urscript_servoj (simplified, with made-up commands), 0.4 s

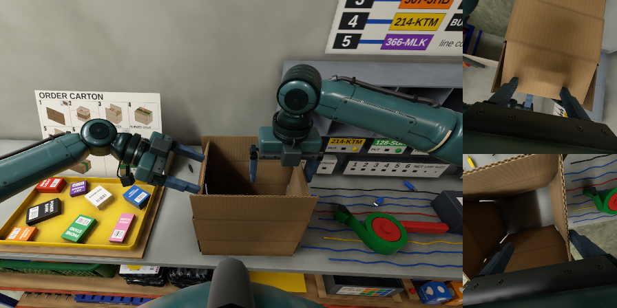R joints 77 32 -77 104 80 -98 70, 439 -109 270, 0 -1 -100, -2 -100 1, 110. L joints 55 50 -67 96 124 -53 110, 458 79 262, -2 -88 -47, 100 -2 0, 84. Torso joints 483. Base. Head 0 44. Camera 111 0 654, 72 0 -70, 0 -100 0
right: servoj([1.3383, 0.5655, -1.3472, 1.8082, 1.3996, -1.7181, 1.2245])
right: rq_move(0)
left: servoj([0.9612, 0.8645, -1.1765, 1.6830, 2.1616, -0.9210, 1.9208])
left: rq_move(60)
set_torso([0.483])
set_base([0.000, 0.000, 0.0000])
set_head([-0.0010, 0.7689])

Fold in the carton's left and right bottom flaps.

right: servoj([1.3295, 0.5084, -1.3583, 1.7780, 1.3813, -1.7086, 1.2486])
left: servoj([1.1806, 0.7556, -1.3821, 1.7300, 1.8429, -0.9329, 2.3009])
